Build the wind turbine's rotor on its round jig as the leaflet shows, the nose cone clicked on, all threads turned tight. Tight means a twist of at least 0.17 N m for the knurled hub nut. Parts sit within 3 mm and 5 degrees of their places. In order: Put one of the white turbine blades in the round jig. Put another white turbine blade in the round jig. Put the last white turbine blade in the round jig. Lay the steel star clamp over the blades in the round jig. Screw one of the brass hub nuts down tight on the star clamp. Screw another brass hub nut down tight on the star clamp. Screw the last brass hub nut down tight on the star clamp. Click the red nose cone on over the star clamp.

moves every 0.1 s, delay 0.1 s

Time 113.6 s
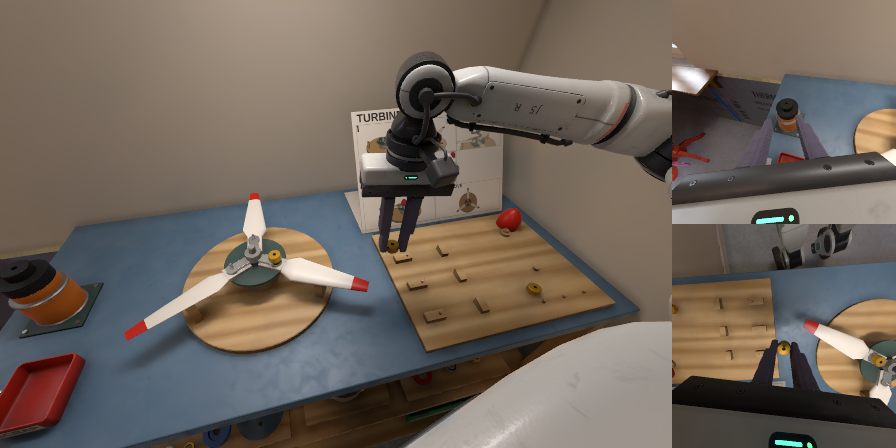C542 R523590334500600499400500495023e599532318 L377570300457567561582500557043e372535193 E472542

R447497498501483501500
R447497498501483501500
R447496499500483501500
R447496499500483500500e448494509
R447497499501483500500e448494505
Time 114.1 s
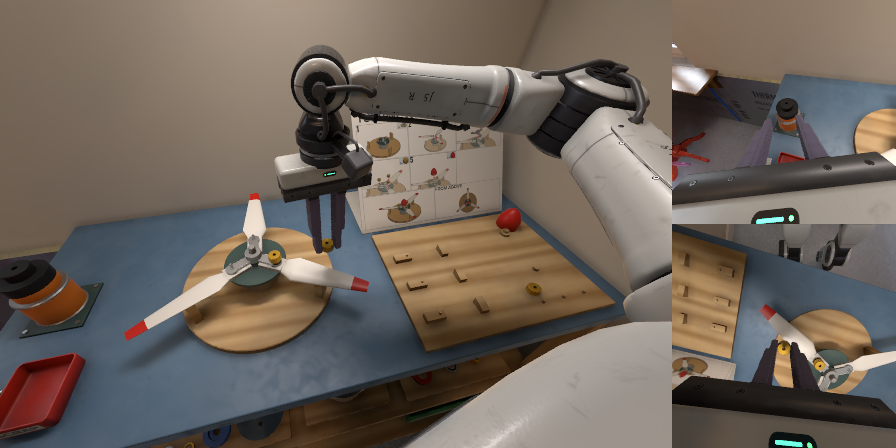C542 R494588333500600499407500463023e571529329 L377570300457567561582500558043e372535193 E472542

R447497499501483501500e449496501
R447498499500483501500e450498497
R447500500500483501500e448498493
R448502500501483501500e450501490
R454506499501484501500
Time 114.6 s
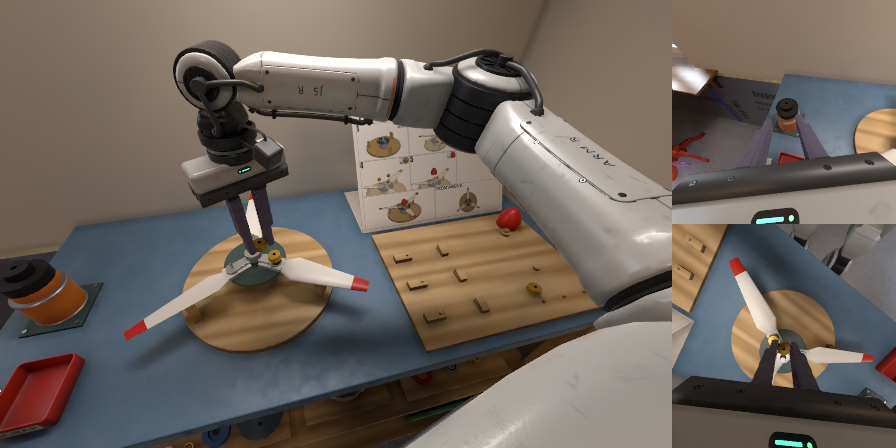C542 R464587332501600499424500435023e541527328 L377570300457567561582500558043e372535193 E472542

R462510500501486501500
R477513501501489501500
R492513501500493501500
R500508502
hold
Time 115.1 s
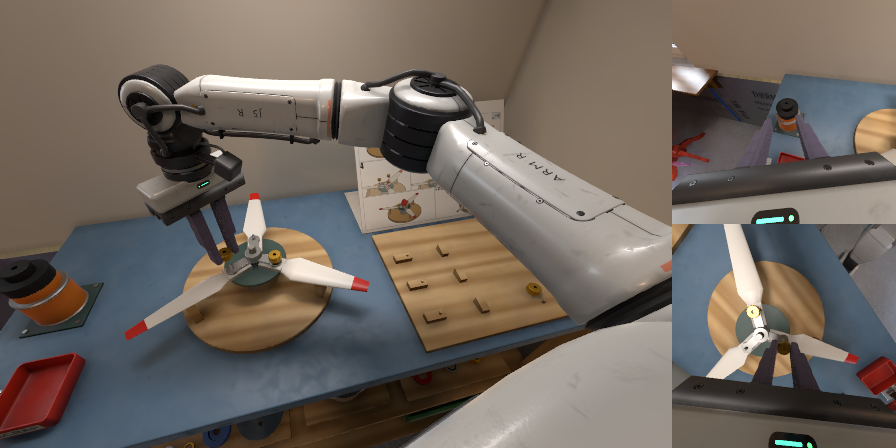C542 R451594332500600500439500421023e525530324 L377570300457567561582500557043e372535193 E472542

hold
hold
R501503500
R501507500501500500500
R500510500
R500510500
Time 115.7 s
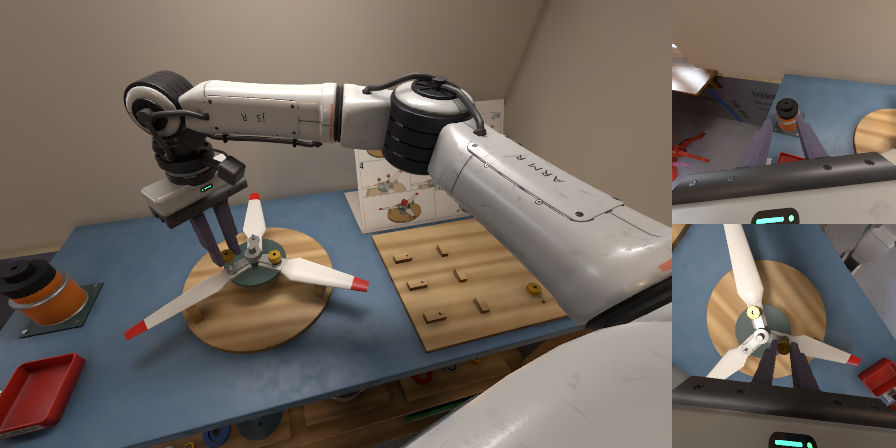C542 R451595332500600500439500421023e526531324 L377570300457567561582500557043e372535193 E472542

R500510500
R500509500
R500505500
hold
hold
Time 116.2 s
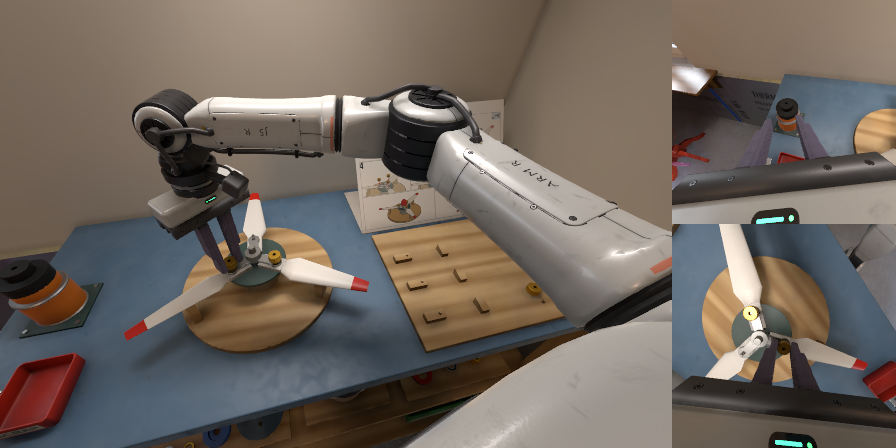C542 R451600332500600500439500421023e526533325 L377570300457567561582500557043e372535193 E472542

R500502500500523500500
R500502500500546500500
R500502500500554500500
R500502500500555500500
R500502500500555500500
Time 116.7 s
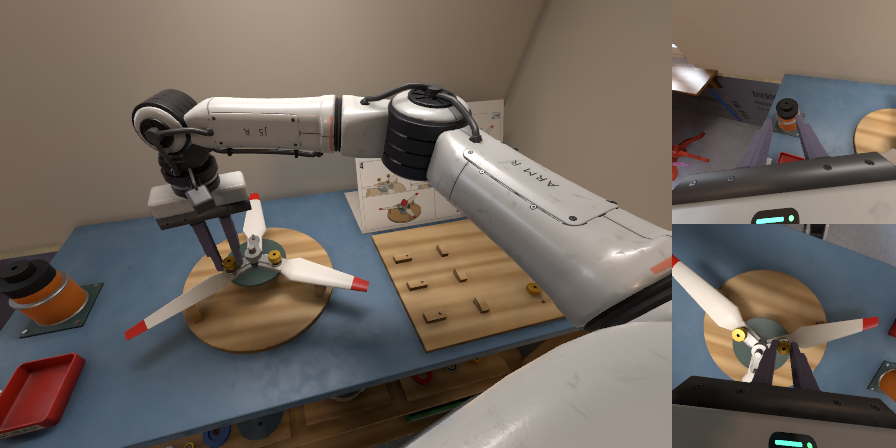C542 R451600332500600500404500473023e526533324 L377570300457567561582500557043e372535193 E472542

R500502500500555500500
R500501500500555500500
R500501500500556500500
R500501500500556501500
R500501500500555501500e500494500
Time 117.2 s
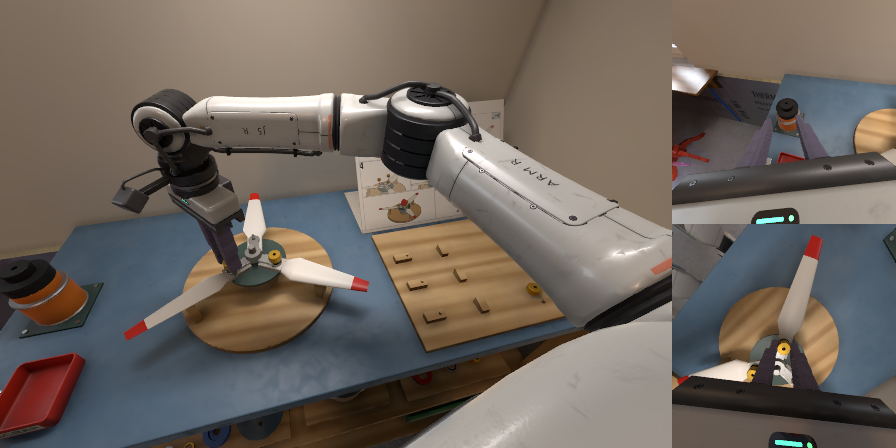C542 R451600332500600500429500570023e525533324 L377570300457567561582500557043e372535193 E472542

R501501500500555500500
R501501500500554500500
R501501500500554500500
R501501500500555500500
R501501500500555500500
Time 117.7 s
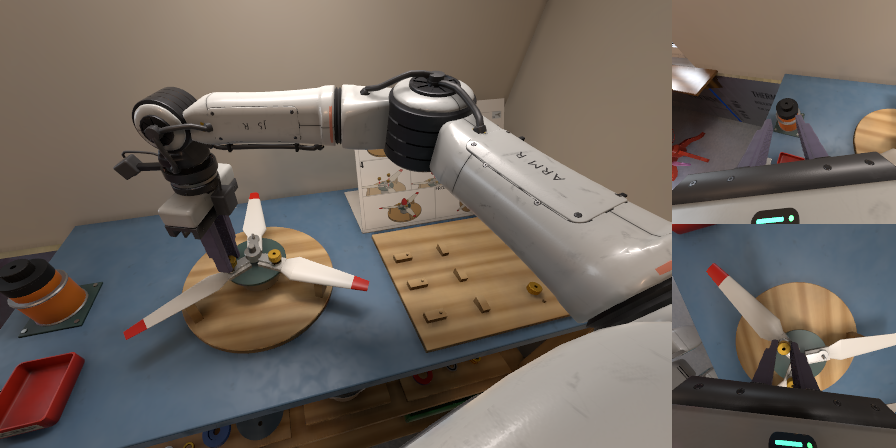C542 R451599332500600500524500597023e526530324 L377569300457567561582500557043e372535193 E472542

R501501500500554500500
R501501500500554500500
R500501499500555500500
R500501499500555500500
R500501499500555500500
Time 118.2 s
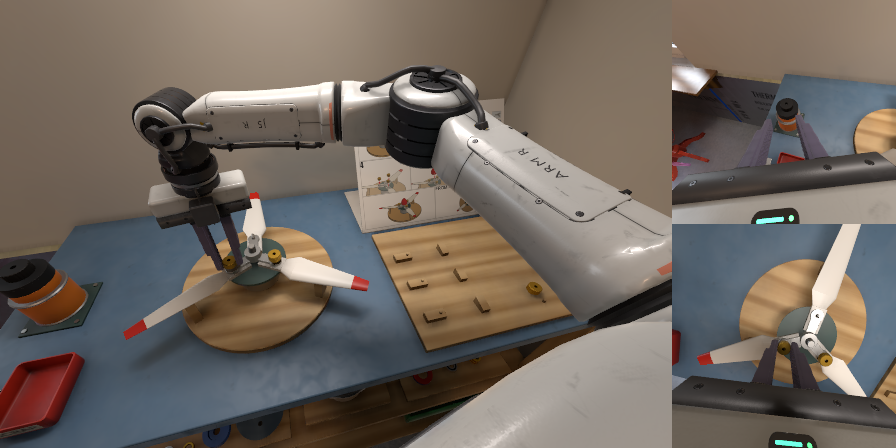C542 R451599332500600500596500528023e526528324 L377569300457567561582500557043e372535193 E472542

R500501499500554500500
R500501499500554500500
R500501499500555500500
R500501499500555500500
R500501499500554500500
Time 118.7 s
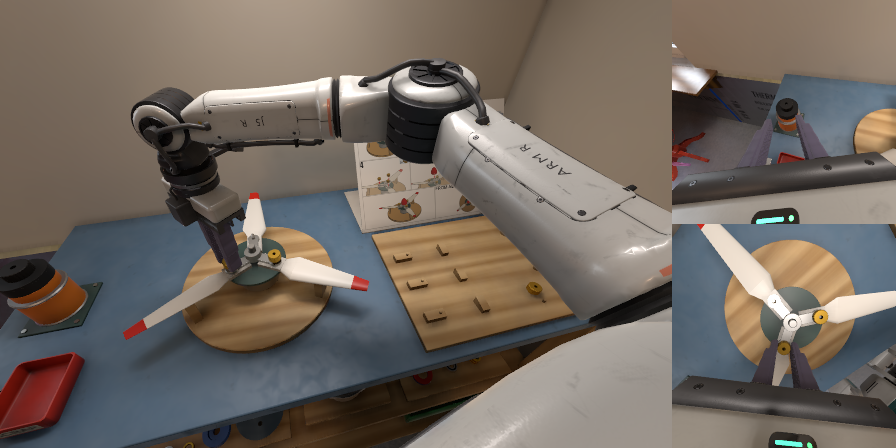C542 R451599332500600501573500432023e525527323 L377569300457567561582500557043e372535193 E472542

R500500500500550500500
R500500500500532500500
hold
hold
hold
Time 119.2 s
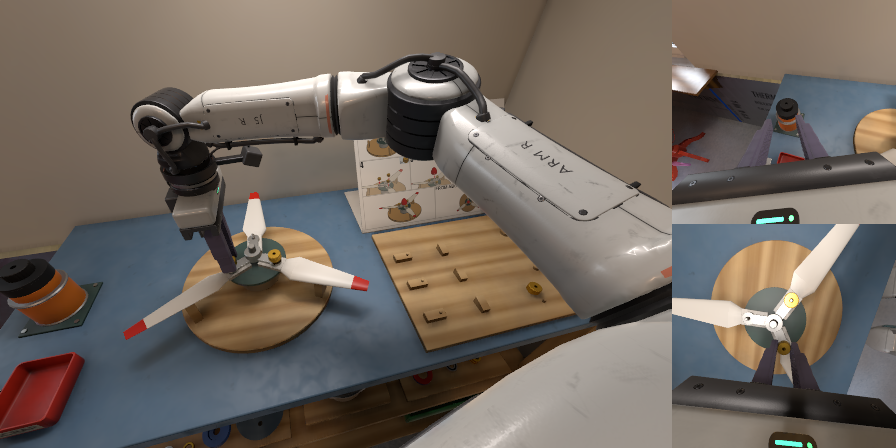C542 R451599332500600500523500403023e525526323 L377569300457567561582500557043e372535193 E472542

R500501500500500500510
R500501500500500500509
hold
hold
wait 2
R500499500500488500500
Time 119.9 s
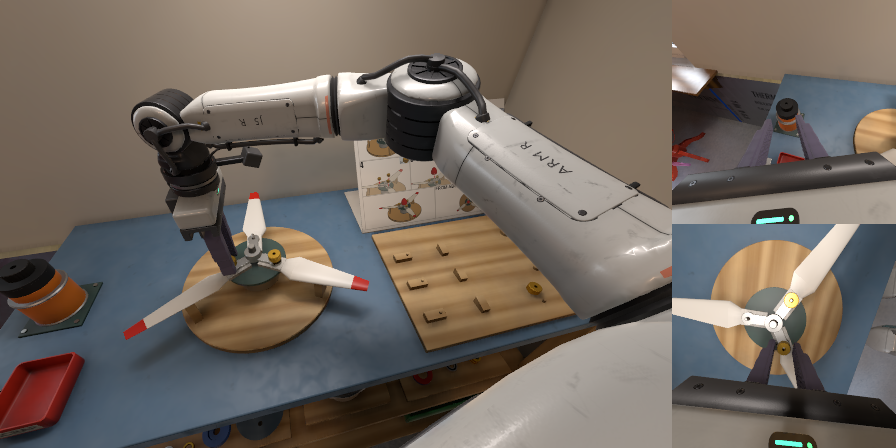C542 R451599332501600500523500403032e525526323 L377569300457567561582500557043e372535193 E472542

R500499500500466500500
R500500500500451500500
R500500500500447500500
R500500500500446500500
R500500500500446500500
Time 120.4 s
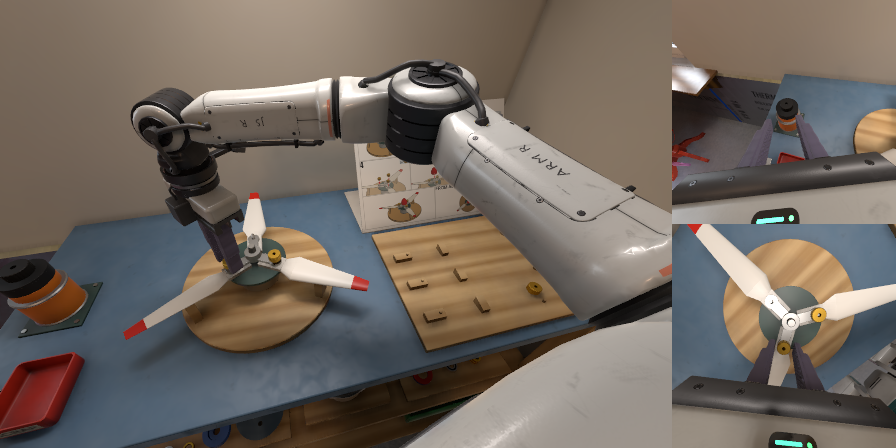C542 R451599332500600501583500444032e525527323 L377569300457567561582500557043e372535193 E472542

R500501500500446500500
R500500500500446500500
R500500500500446500500
R500500500500446500500
R500500500500446499500
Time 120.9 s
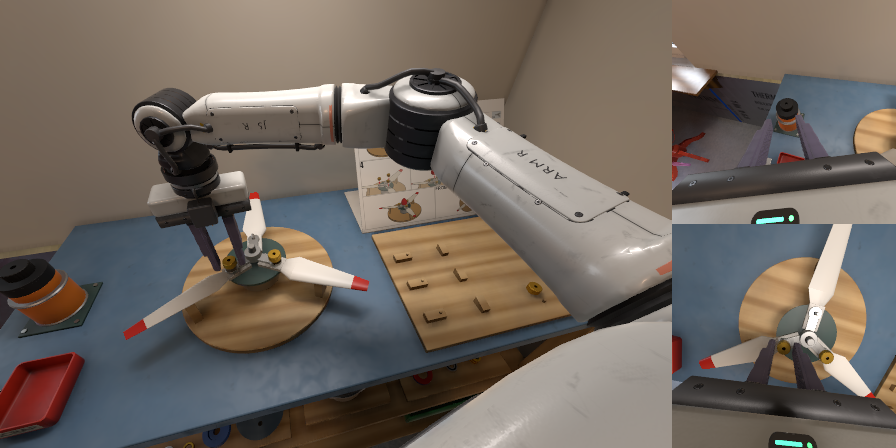C542 R451599332500600500591500542032e526529324 L377569300457567561582500557043e372535193 E472542

R500500500500446499500
R500500500500446500500
R500500500500446500500
R500500500500446500500
R499500500499446500500
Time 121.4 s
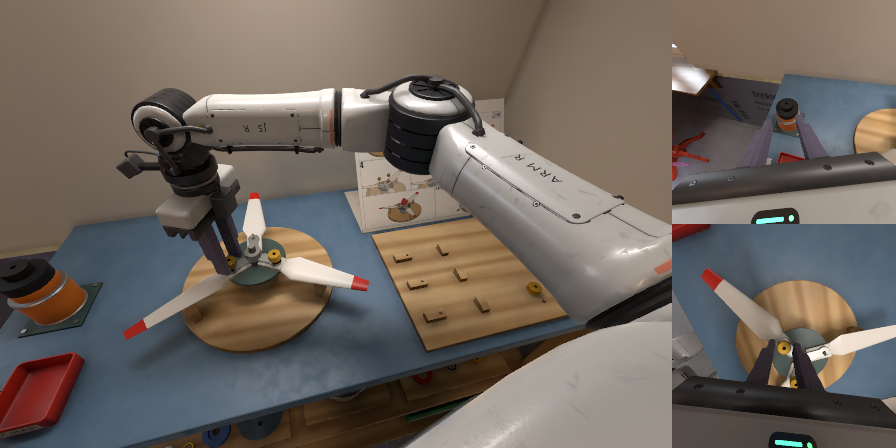C542 R451599332500600501511499599032e526531324 L377569300457567561582500557043e372535193 E472542

R500500500499446500500e499498500
R500501500500446500500
R500500500500446500500
R500500500500446500500
R500500500500446500500
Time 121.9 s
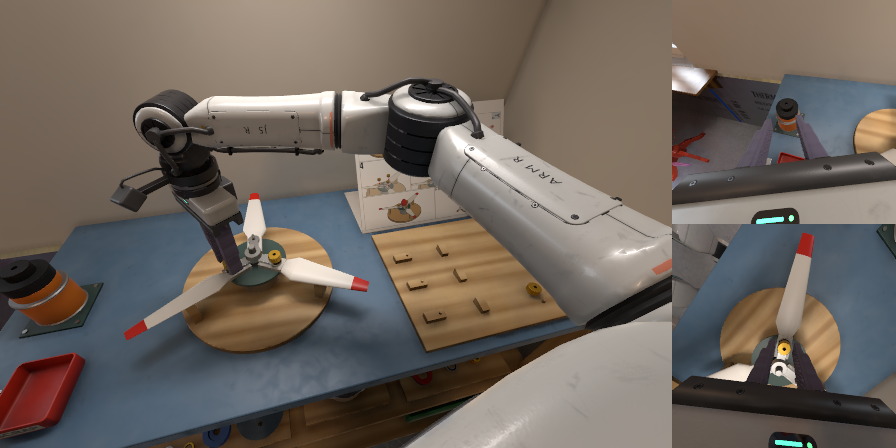C542 R451600332500600500420500560032e526532324 L377570300457567561582500557043e372535193 E472542

R501500500500446499500
R500500500500446500500
R500500500500446500500
R500500500500446500500
R500500500500446500500
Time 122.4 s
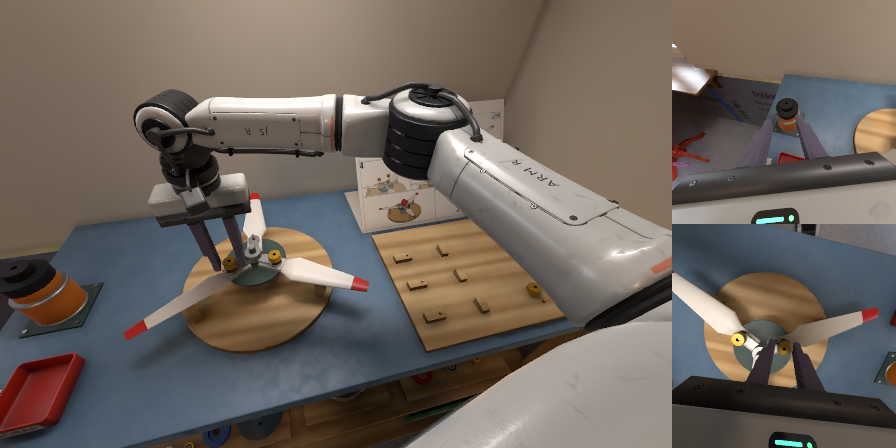C542 R451600332500600500407500463032e526533324 L377570300457567561582500557043e372535193 E472542

R500500500500446500500
R500500500500446500500
R500500500500459500500
R500500500500480500500
hold
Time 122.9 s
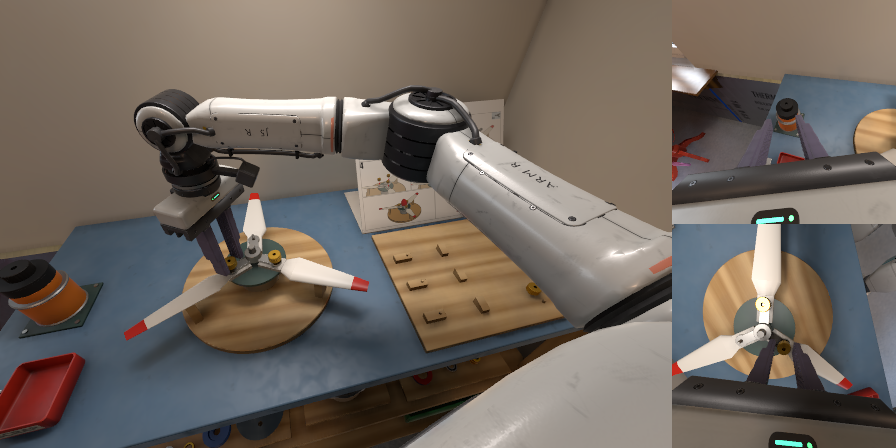C542 R451600332500600500470500405032e526534325 L377570300457567561582500557043e372535193 E472542

hold
R500500500501501500468
hold
R500500500500500500500
hold
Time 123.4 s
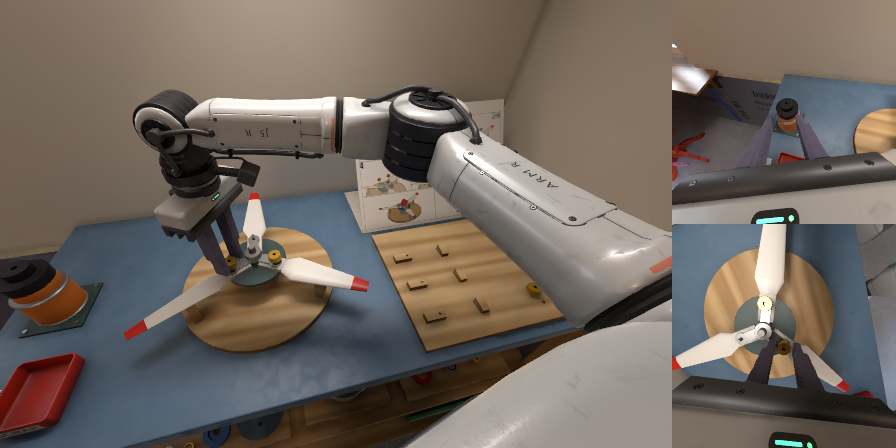C542 R451600332500600501471501404024e526534325 L377570300457567561582500557043e372535193 E472542

hold
hold
R500500500500512500500
R500500500500534500500
R500500500500549500500
R500500500500554500500
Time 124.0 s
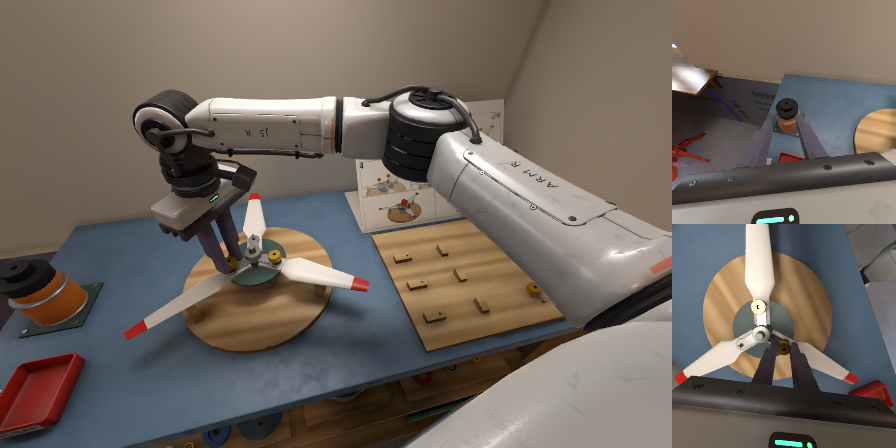C542 R451600332500600501449500414023e526534325 L377570300457567561582500557043e372535193 E472542

R500500500500554500500
R500500500500554500500
R500500500500554500500
R500500500500554501500
R500500500500554501500e500494500
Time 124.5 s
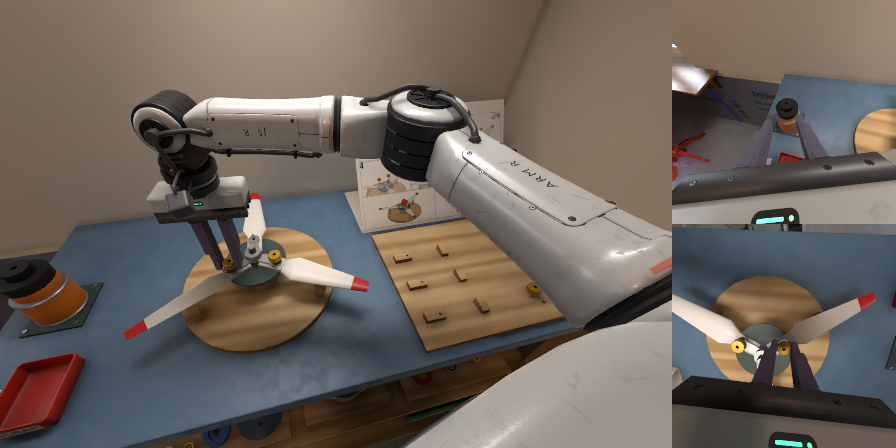C542 R451600332500600500400500499023e525533324 L377570300457567561582500557043e372535193 E472542

R500500500500554500500
R500500500500554500500
R501500500500554500500
R501500500500554500500
R501500500500554500500
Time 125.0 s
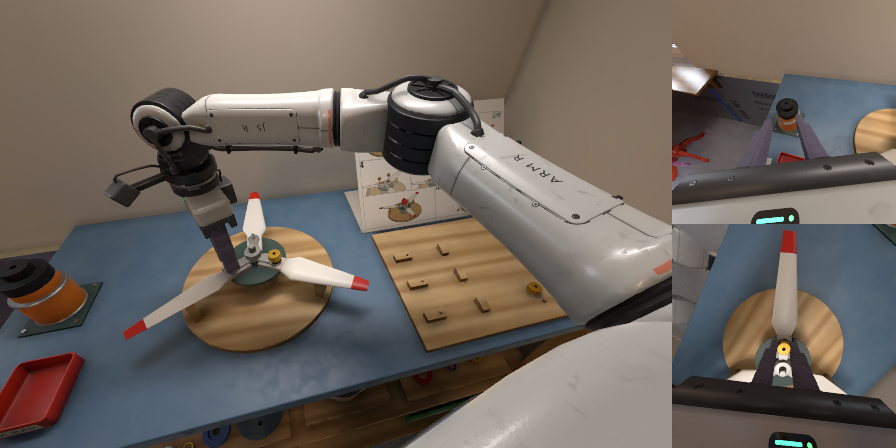C542 R451599332500600500447500585023e525531324 L377569300457567561582500557043e372535193 E472542

R501500500501554500500
R501500500501554500500
R501500500500554500500
R501500500500554500500
R501500500501554500500
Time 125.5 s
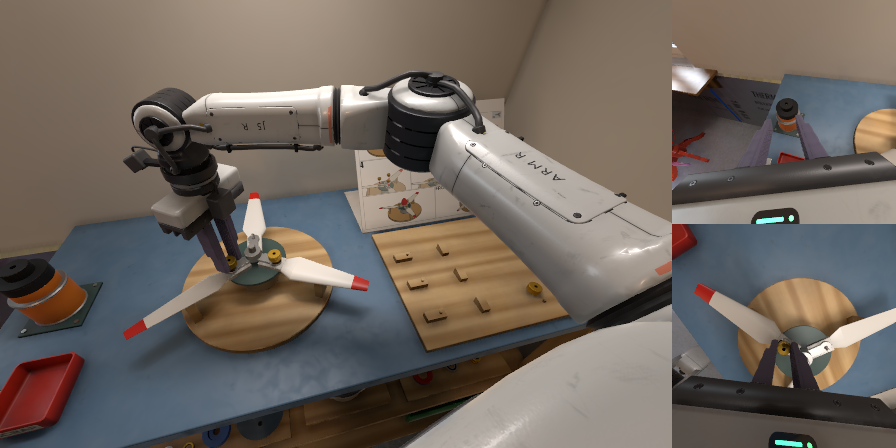C542 R451599332500600500545500589023e525530324 L377569300457567561582500557043e372535193 E472542

R501500499500554500500
R501500499500554500500
R501500499500554500500
R500500499500554500500
R500500499500554500500
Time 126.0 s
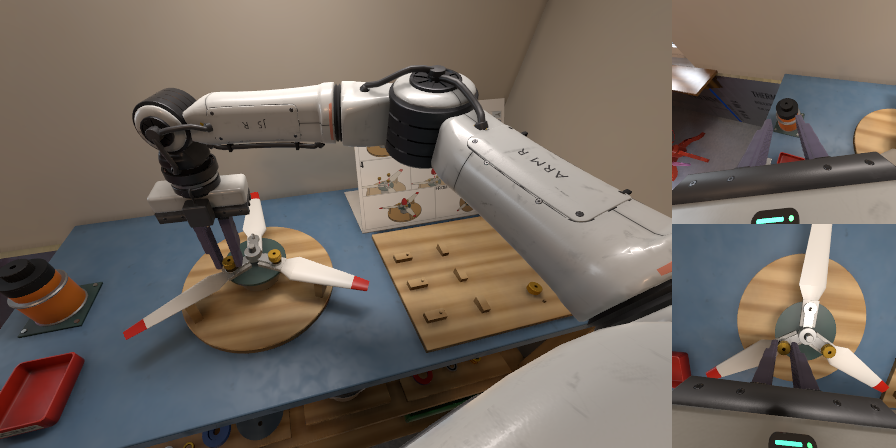C542 R451599332500600500600500507023e526528324 L377569300457567561582500557043e372535193 E472542

R500500499500554500500
R500500499500554500500
R500500499500554500500
R500500499500554500500
R500500500500542500500
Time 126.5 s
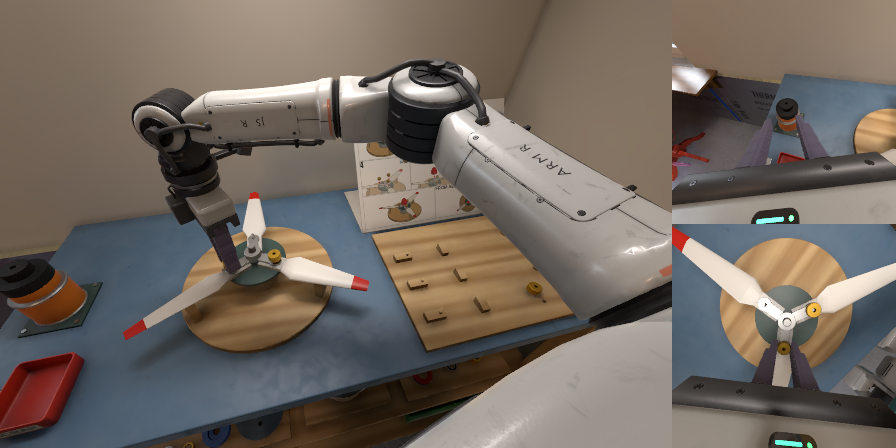C542 R451599332500600500557500418023e525527323 L377569300457567561582500557043e372535193 E472542

R500500500500520500500
hold
hold
R500500500500500500510
R500500500500500500509
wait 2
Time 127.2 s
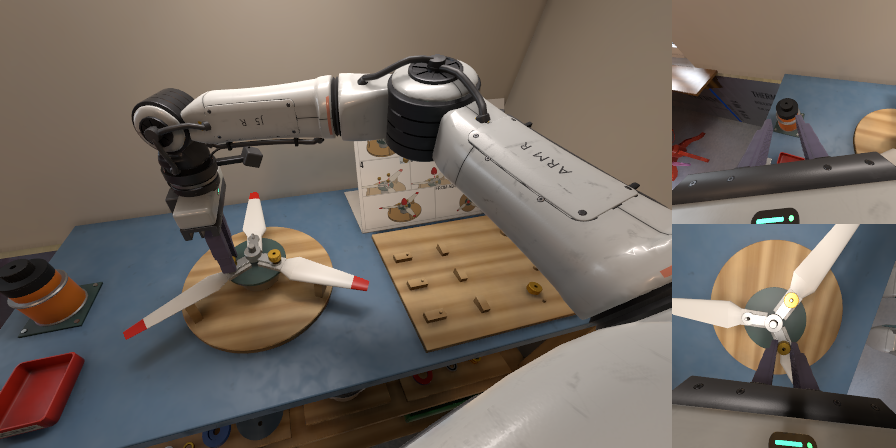C542 R451599332500600500522500403023e525526323 L377569300457567561582500557043e372535193 E472542

hold
hold
R500500500500496500500
R500500500500477500500
R500500500500457500500
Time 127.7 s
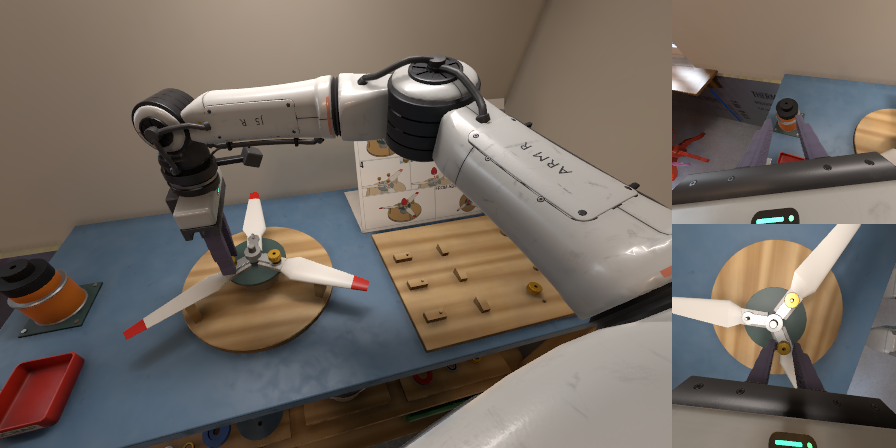C542 R451599332500600500525500403032e525526323 L377569300457567561582500557043e372535193 E472542

R500500500500448500500
R500500500500446500500
R500501500500446500500
R500501500500446500500
R500500500500446500500
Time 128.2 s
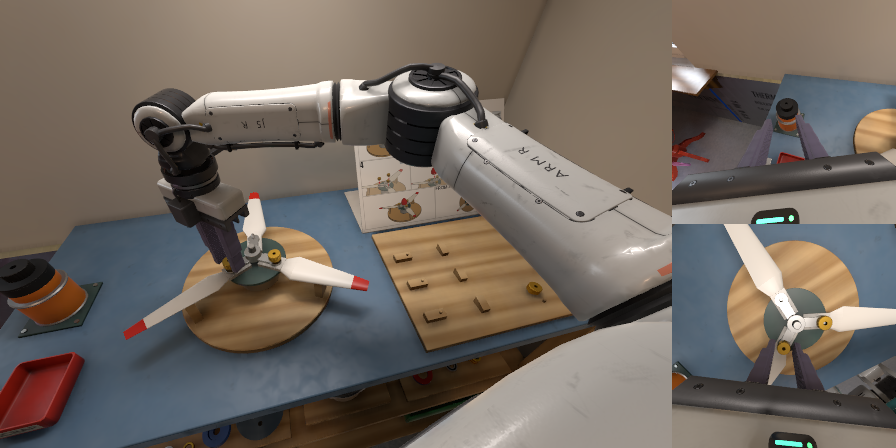C542 R451600332500600500593500462032e525528324 L377569300457567561582500557043e372535193 E472542

R500499500500446500500
R500500500500446500500
R500500500500446500500
R500500500500446500500
R500500500500446500500
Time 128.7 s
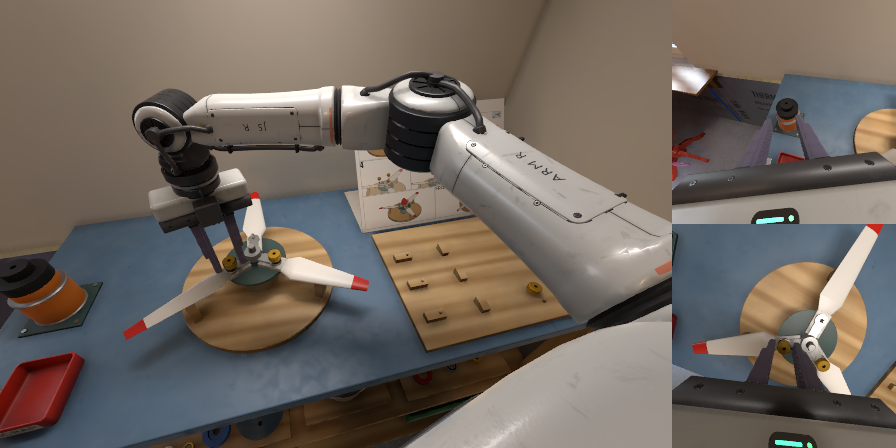C542 R451599332500600500580500560032e526530324 L377569300457567561582500557043e372535193 E472542

R500500500500446500500e498498500
R500500500500446500500
R500500500500446500500
R500501500500446499500
R500500500500446500500
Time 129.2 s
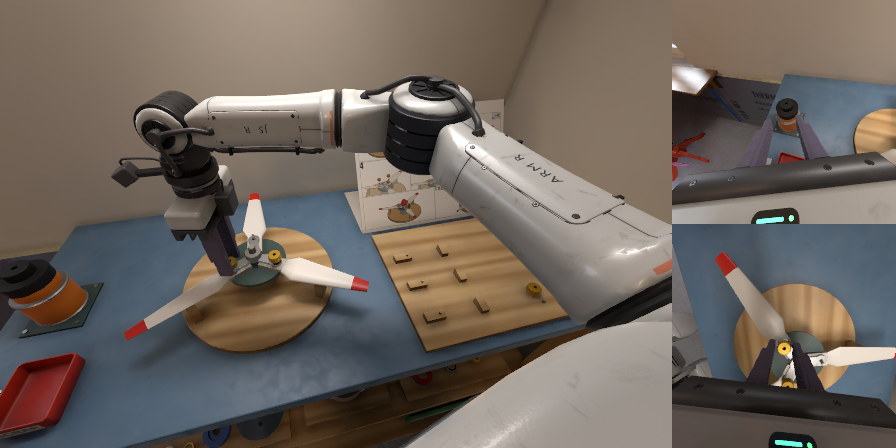C542 R451600332500600500490500599032e526531324 L377570300457567561582500557043e372535193 E472542

R500500500500446500500
R500500500500446500500
R500500500500446500500
R500500500500446499500
R500500500500446499500
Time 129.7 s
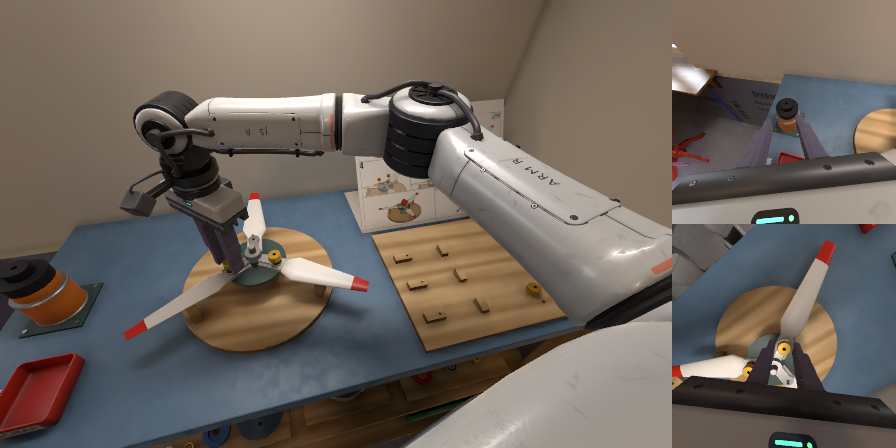C542 R451600332500600500410500543032e526532325 L377570300457567561582500557043e372535193 E472542

R500500500500446500500
R500500500500447500500
R500500500500447500500
R500500500500446499500
R500500500500446499500
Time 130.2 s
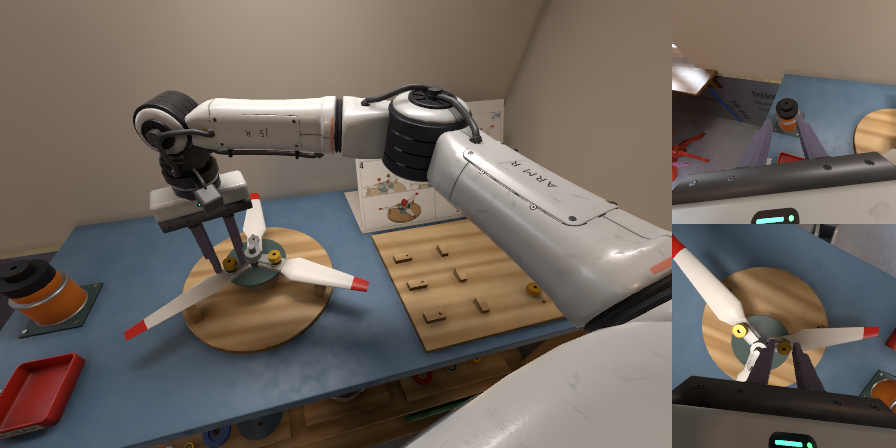C542 R451600332500600500416500445032e526534325 L377570300457567561582500557043e372535193 E472542

R500500500500450500500
R500500500500469500500
R500500500500489500500
hold
R500500500500500500468
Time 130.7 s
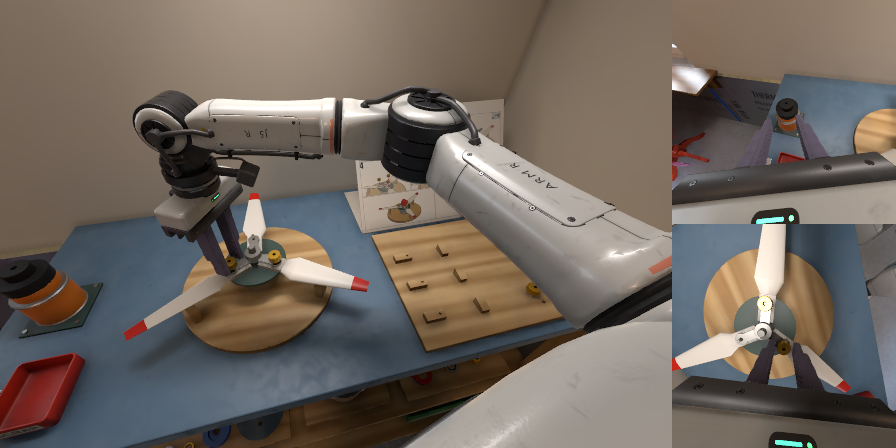C542 R451600332500600500471500404032e526534324 L377570300457567561582500557043e372535193 E472542

hold
hold
hold
hold
hold
R500500500500504500500
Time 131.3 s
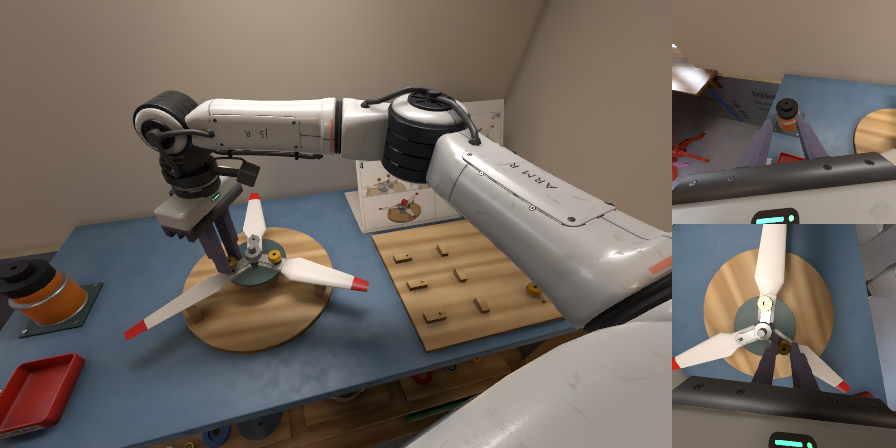C542 R451600332500600500471500404023e526534324 L377570300457567561582500557043e372535193 E472542

R500500500500523500500
R500500500500543500500
R500500500500552500500
R500500500500554500500
R500500500500554500500
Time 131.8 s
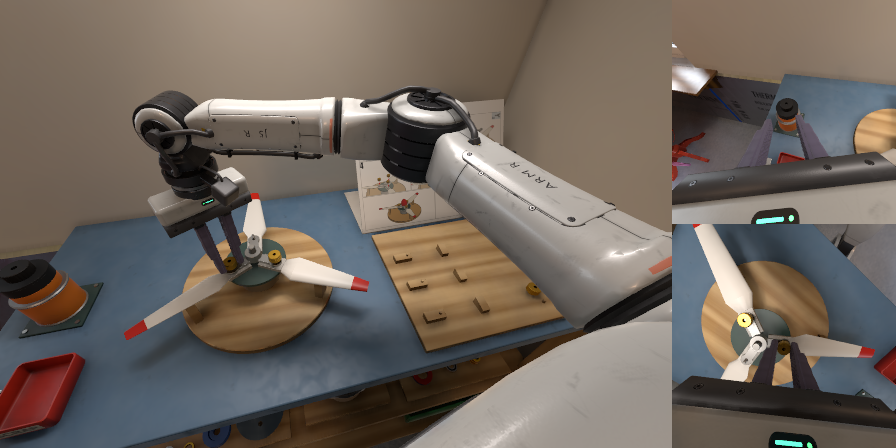C542 R451600332500600500419500441023e526534324 L377570300457567561582500557043e372535193 E472542

R500500500500554500500
R500500500500554500500
R500500500500554500500e502496500
R500500500501554500500
R500500500501554500500
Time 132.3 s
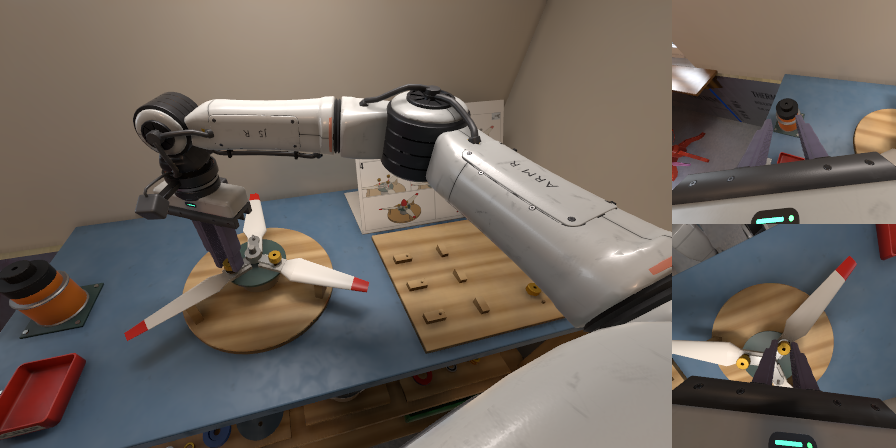C542 R451601332500600500408500539023e525534324 L377570300457567561582500557043e372535193 E472542

R500500500500554500500
R501500500500554501500
R501500500500554501500
R501500500500554500500
R501500500500554500500
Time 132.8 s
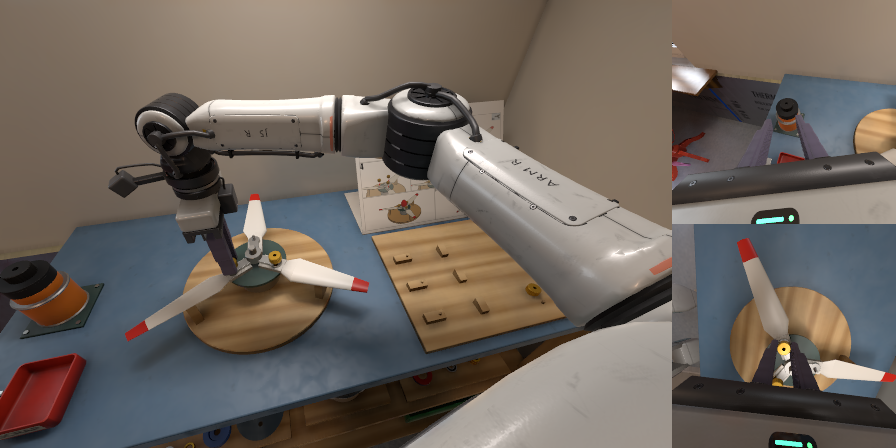C542 R451601332500600500486500599023e526533324 L377570300457567561582500557043e372535193 E472542

R501500500500554500500e499493499
R501500500500554500500
R501500500500554500500
R501500500500554500500
R501500499500554500500
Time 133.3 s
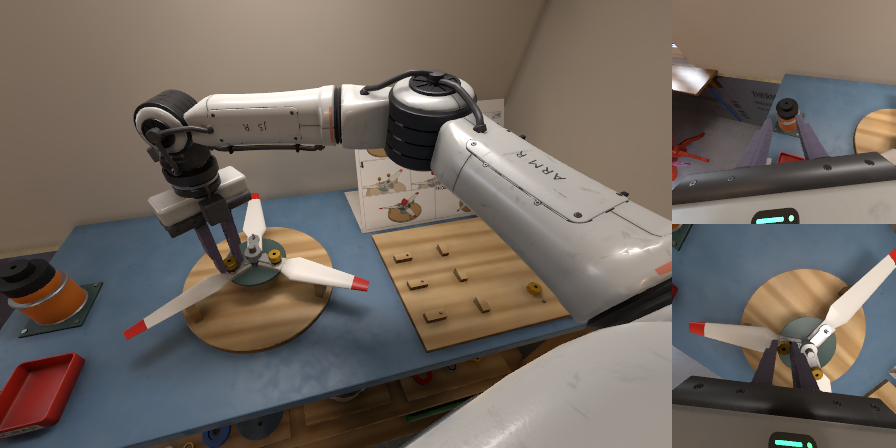C542 R451600332500600500577500564023e526529324 L377569300457567561582500557043e372535193 E472542

R501500499500554500500
R500500499500554500500
R500500499500554500500
R500500499500554500500
R500500499500554500500
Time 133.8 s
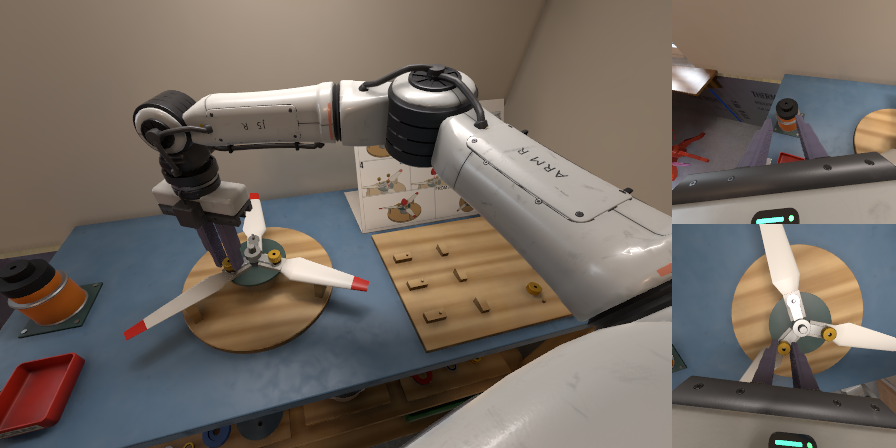C542 R451600332500600500594500467023e525528324 L377569300457567561582500557043e372535193 E472542

R500500499500554500500
R500500499500554500500
R500500500500550500500
R500500500500531500500
R500500500500511500500
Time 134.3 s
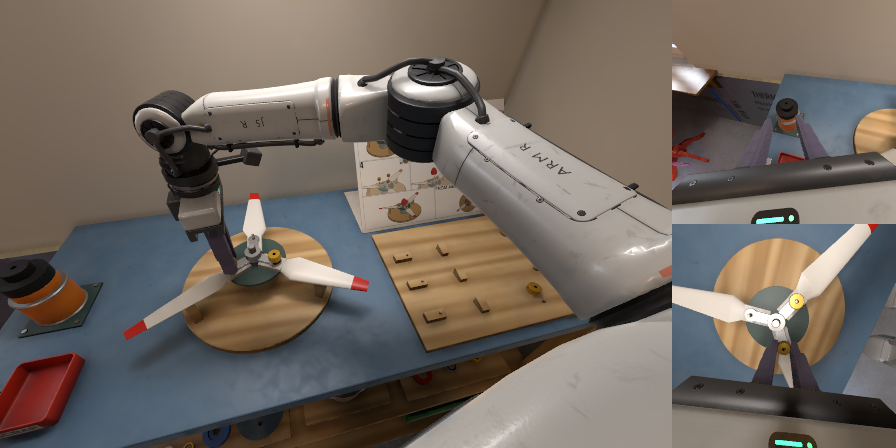C542 R451600332500600500527500404023e525526323 L377569300457567561582500557043e372535193 E472542

R500500500500502500500
hold
R500500500500500500510
R500500500500500500509
hold
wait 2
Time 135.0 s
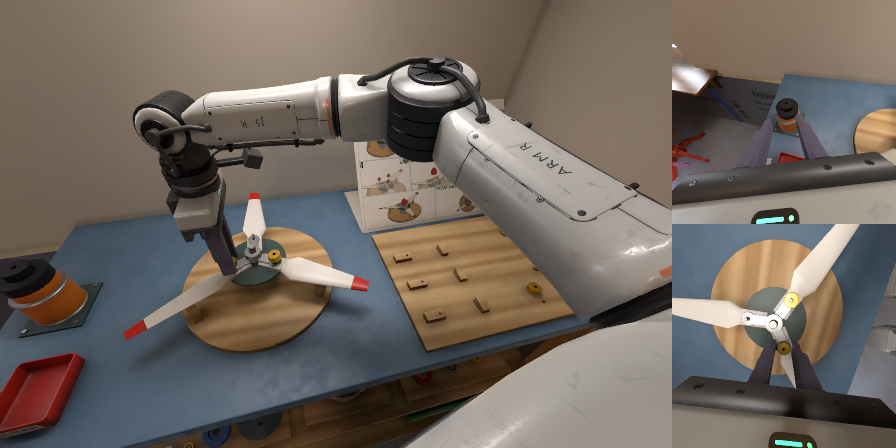C542 R451600332500600500523500403033e525526323 L377569300457567561582500557043e372535193 E472542

hold
R500500500500496500500
R500500500500477500500
R500500500500457500500
R500500500500448500500
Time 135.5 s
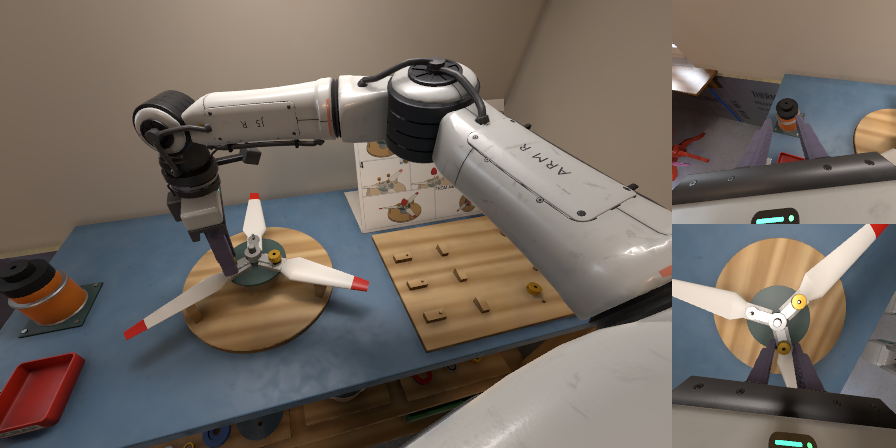C542 R451600332500600500545500411032e525526323 L377569300457567561582500557043e372535193 E472542

R500500500500446500500
R500500500500446500500
R500500500500446500500
R500500500500446500500
R500500500500446500500
